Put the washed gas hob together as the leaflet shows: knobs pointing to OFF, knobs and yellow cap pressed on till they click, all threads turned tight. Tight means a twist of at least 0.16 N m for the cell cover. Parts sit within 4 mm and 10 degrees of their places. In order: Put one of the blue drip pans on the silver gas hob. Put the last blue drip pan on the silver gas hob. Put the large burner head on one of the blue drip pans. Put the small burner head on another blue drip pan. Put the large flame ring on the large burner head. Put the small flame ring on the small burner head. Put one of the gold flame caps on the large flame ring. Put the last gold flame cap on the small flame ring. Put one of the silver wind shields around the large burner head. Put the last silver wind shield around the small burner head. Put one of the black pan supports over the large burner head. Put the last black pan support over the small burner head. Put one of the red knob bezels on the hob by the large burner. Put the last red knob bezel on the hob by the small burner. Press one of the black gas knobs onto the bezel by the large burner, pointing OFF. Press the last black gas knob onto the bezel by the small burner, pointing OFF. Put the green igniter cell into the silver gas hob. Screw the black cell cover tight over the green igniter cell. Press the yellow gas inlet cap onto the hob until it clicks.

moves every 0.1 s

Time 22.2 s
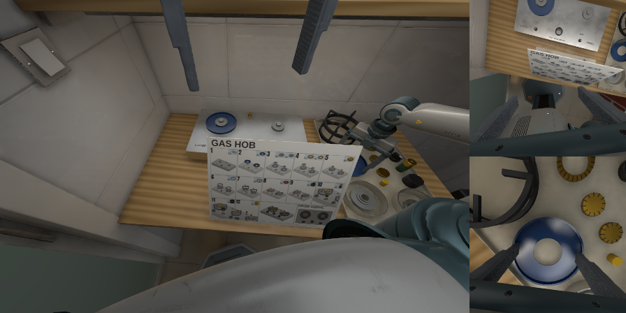C553 R625641348500600500565500424120e661551274 L505524299501600500596499527128e422479296

R498452500
R495438501
R489432504
R476436511
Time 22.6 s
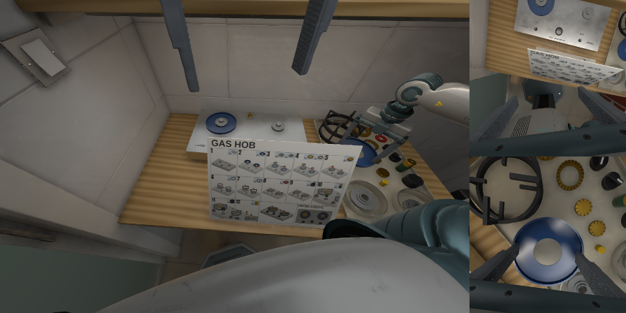C553 R624622349500600501565500424120e661551272 L505524299501600500596499527128e422479297

R462446519
R449463526
R440478531
R436490533
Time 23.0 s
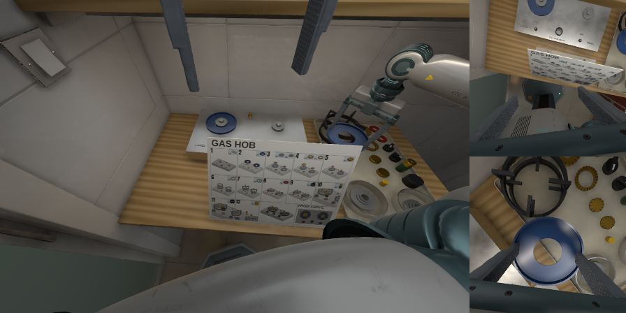C553 R608611358500600500565500424120e658549286 L505524299501600500596499527128e423479297

R434497534e471492565 Le502501502
R433500534e467490564
R433502534e463490563
R433503534e460493561
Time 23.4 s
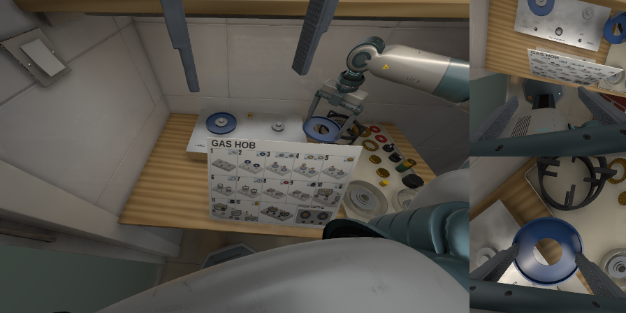C553 R587611369501600500565499424120e648547307 L505524299501600500596499527128e423479297

R433505534
R433505534
R434507534
R437512532
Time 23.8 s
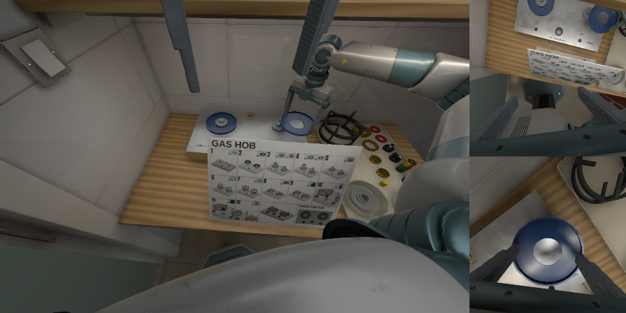C553 R566614380501600500565499424120e634546325 L506525299501600500596499527128e423479297

R443517529
R458521521
R474521512
R488515505
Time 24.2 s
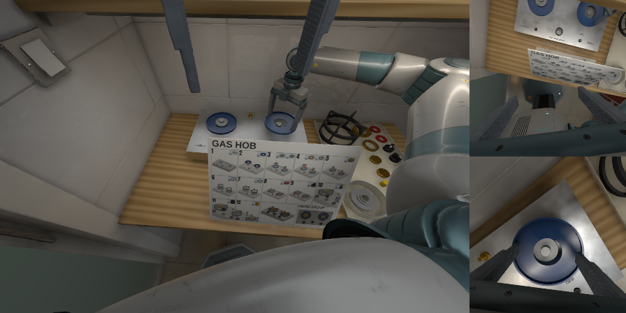C553 R553621387501600500565499424120e621548336 L506525298501600500596499527128e423479296

hold
hold
hold
hold
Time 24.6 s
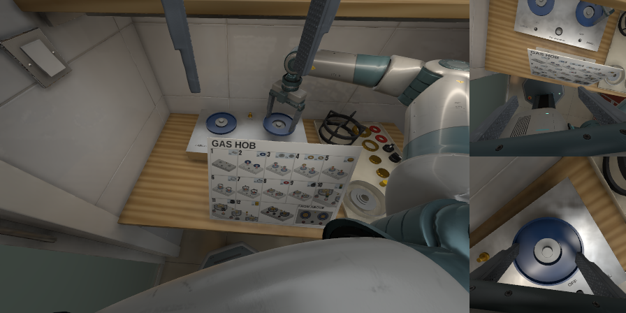C553 R552622388500600500565500424120e620549337 L506525298501600500596499527128e423479297

R499500500
R499503500
R499505499
R499506499
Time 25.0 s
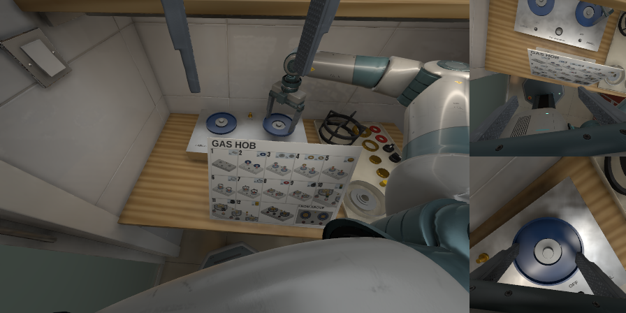C553 R552624388500600500565500424120e620550337 L506525298501600500596499527128e423479297

R499506499
R499507499
R500507499
R500507498
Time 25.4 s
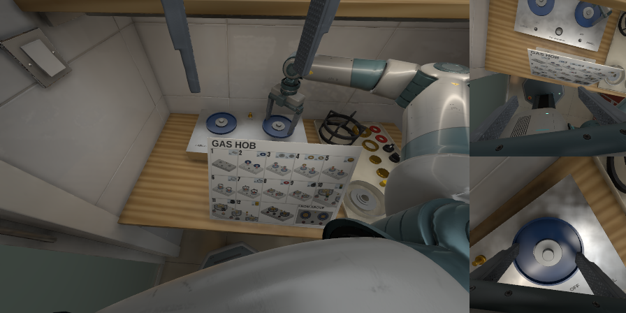C553 R552627388500600500565500424120e620551337 L506525298501600500596499527128e423479296

hold
hold
hold
R499499499500501500490
hold
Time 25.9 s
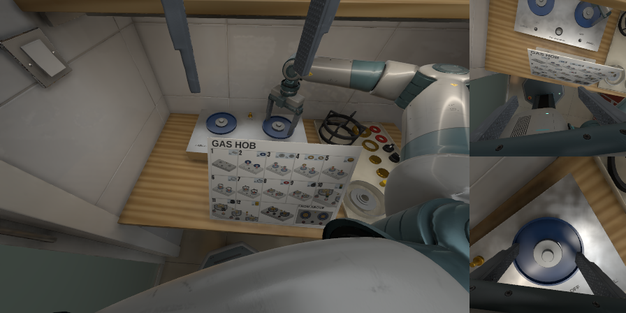C553 R552627388500600500565500424115e620552338 L506525298501600500596499527128e423479297

hold
R499499499
R499498499
R499493499
R500486498
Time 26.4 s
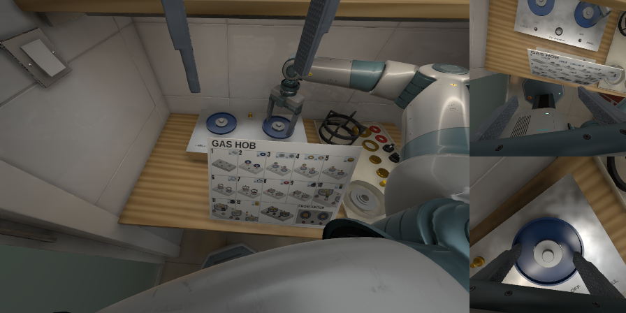C553 R552627388500600500565500424110e620551338 L506525298501600500596499527128e423479297

R505473495e505487496 Le501502502
R514464489
R530468478
R545480467500500500482
